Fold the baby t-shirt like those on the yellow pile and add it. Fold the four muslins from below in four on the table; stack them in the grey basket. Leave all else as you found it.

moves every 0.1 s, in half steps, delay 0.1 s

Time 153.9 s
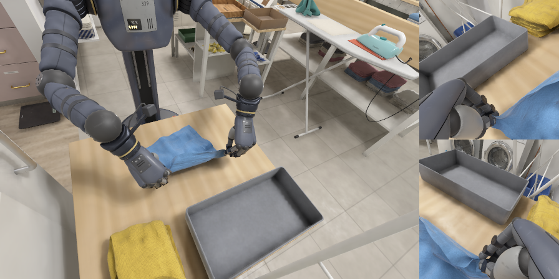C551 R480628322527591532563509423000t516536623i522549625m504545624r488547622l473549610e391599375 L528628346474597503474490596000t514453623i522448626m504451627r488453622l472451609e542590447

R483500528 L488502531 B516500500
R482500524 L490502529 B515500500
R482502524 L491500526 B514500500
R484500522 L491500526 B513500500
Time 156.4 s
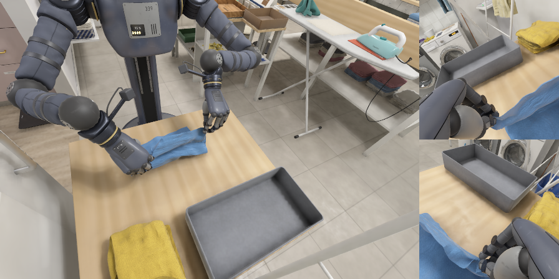C551 R466623331516591538573515434000t516537623i522549625m504545624r488547622l473549610e374603366 L508620363485596475454516587000t514453623i522448626m504451626r488453622l472451609e555601456

R490500512 L489500515
hold
hold
hold
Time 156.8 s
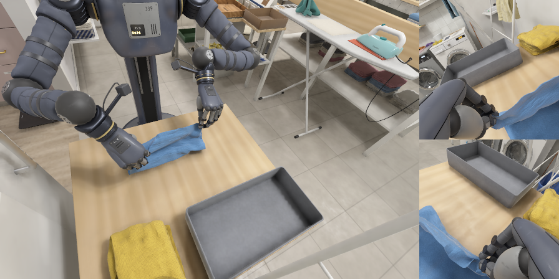C551 R463623333515591538574516434000t516537623i522549625m504545624r488547622l473549610e372603367 L505620367488595471452520585000t514453623i522448626m504451626r488453622l472451609e555602457

hold
hold
R489500504 L489504504495500497500
R476502511500500502500 L478508511491502494500
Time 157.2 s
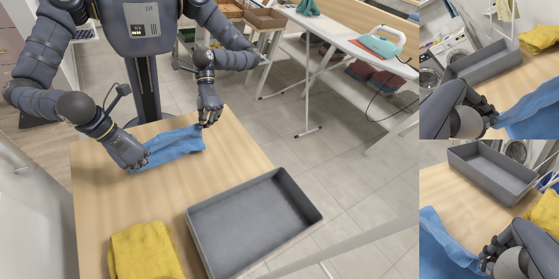C551 R463623333515591538574516434000t516537623i522549625m504545624r488547622l473549610e372603366 L505620367488595471452520585000t514453623i522448626m504451626r488453622l472451609e555602457

R461504520501502506500 L465514517486506491500
R455508528502504508500 L458518523482508490500
R455510530501504506500 L458522525480508490500
R461514530501504506500 L463526528480506490500
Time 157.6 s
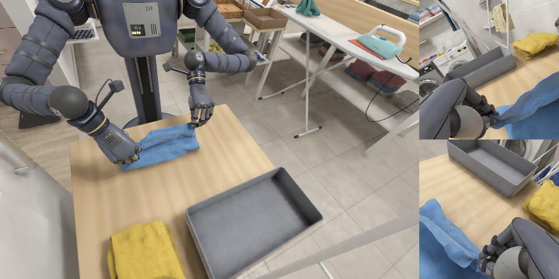C551 R455624338512591539572519433000t516537623i522549625m504545624r488547622l473549610e365603368 L497623370493591460458533584000t514453623i522448626m504451626r488453622l472451609e553607459

R468516531502504508500 L469530529481506488500
R472520534502506508500 L474532532481506488500e494524532
R477526535500506510500 L480536533480506490500
R478532533498506511500 L480538533482506490500
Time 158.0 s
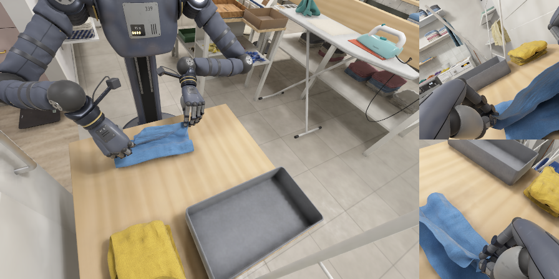C551 R448628345509592539568523430000t516537623i522549625m504545624r488547622l473549610e357604372 L491629376499585448465549580000t514453623i522449626m504451626r488453622l472451609e550613464

R485528526500506508500 L485534526486504491500
R489520517499504506500 L491524516489504494500
R495512507 L496512509
hold
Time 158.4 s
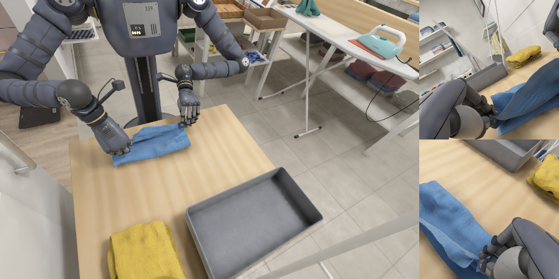C551 R445633350505593538564526427000t516537623i522549625m504545624r488547622l473549610e353605375 L488635381501580439470558576000t514454623i522449626m504451626r488453622l472451609e549618472

hold
hold
hold
hold
R495502503498504498500 L502502498502502500500
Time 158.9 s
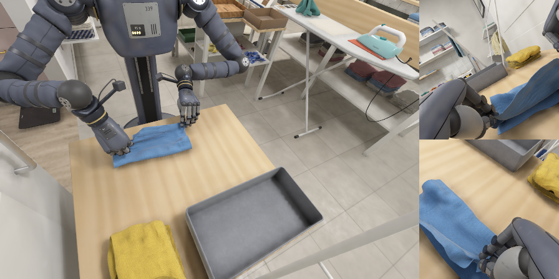C551 R445634350505593538564526427000t516537623i522549625m504545624r488547622l473549610e353605375 L488635381501580439470558576000t514454623i522449626m504451626r488453622l472451609e549618472

R489508506496508499500 L501504494506504501500
R484512510494510499500 L498506488511506502500
R482514510491512498500 L497506486513508501500
R478518511491514498500 L499506484513508503500
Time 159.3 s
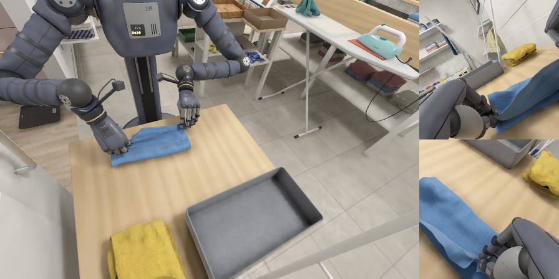C551 R442635351508594534560523423000t516537623i522549625m504545624r488547622l473549610e350606377 L487637379498583444472553580000t514453623i522449626m504451626r488453622l472451609e549617471

R478518513491516498500 L499506486513508503500
R484514510492512500500 L498506490511508502500
R489508506496508499500 L498502492506506501500
R492504502 L501502496
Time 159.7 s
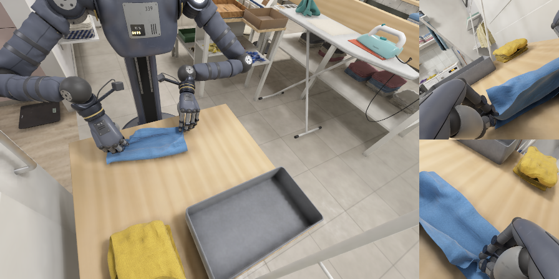C551 R439639353512595527552517416000t516537623i522549625m504545624r488547622l473549610e344606382 L487638377494587451476546585000t514453623i522449626m504451626r488453622l472451609e551614468

L502500500502500500500
R500500500498500500500
hold
hold
